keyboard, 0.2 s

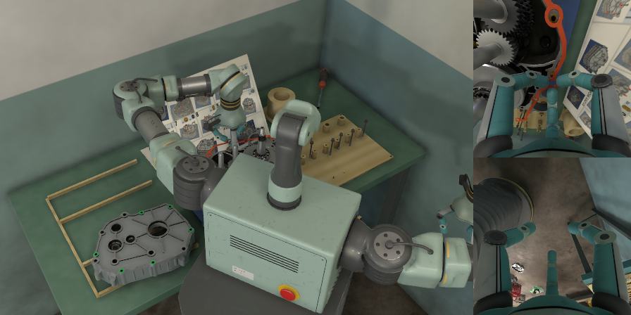R 576 1107 839, 0 100 0, 86 0 -51, 60, tips 0 -38 147, 32 19 147, -33 19 146. L -15 1143 1226, -1 100 0, -96 -1 29, 14, tips 0 16 132, 12 -7 132, -13 -7 132. Base. Camera 1295, 0 70 71, 100 0 0

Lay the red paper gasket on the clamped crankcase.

R> x1 L> f7 x14
